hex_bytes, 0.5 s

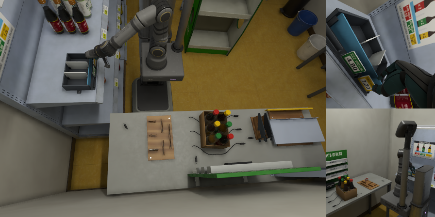R -330 904 643, -11 92 37, -99 -11 -1, 8, tips 12 26 105, 12 56 106, 5 37 62. Base. Camera 1098, 9 93 35, 100 -9 0

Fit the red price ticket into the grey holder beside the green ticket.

D156765FF69986B45BED78008008008027C67FC800800800800800800
